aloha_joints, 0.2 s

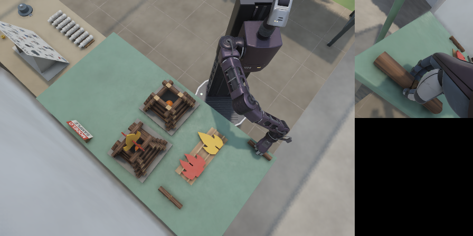R joints 92 -6 -121 74 69 -81 128, 543 55 19, 0 0 -100, 76 -65 0, 21, tips 13 22 104, 20 56 105, 5 56 105, -9 34 54, -18 33 48. Torso joints 613. Base. Camera 742 -425 1225, -31 1 -95, 2 100 0
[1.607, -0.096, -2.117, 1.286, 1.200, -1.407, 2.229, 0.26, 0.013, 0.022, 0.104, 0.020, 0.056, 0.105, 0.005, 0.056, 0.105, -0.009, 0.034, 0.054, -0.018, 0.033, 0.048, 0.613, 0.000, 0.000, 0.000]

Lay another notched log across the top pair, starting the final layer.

[1.612, -0.093, -2.114, 1.292, 1.202, -1.410, 2.229, 0.07, 0.014, 0.043, 0.097, 0.019, 0.047, 0.102, 0.004, 0.043, 0.099, -0.009, 0.034, 0.052, -0.017, 0.034, 0.047, 0.613, 0.000, 0.000, 0.000]
